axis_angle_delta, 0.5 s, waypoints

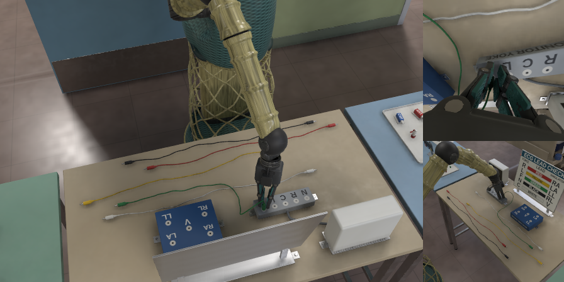R 900 -116 55, 27 -11 -96, 46 89 2, 11. Camera 1608 -418 1275, -63 12 -77, 21 98 -3

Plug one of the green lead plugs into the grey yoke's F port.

position: 0.0 -0.1 0.1; rotation: -0.52 0.21 -0.83 0.2; gripper: 2.4
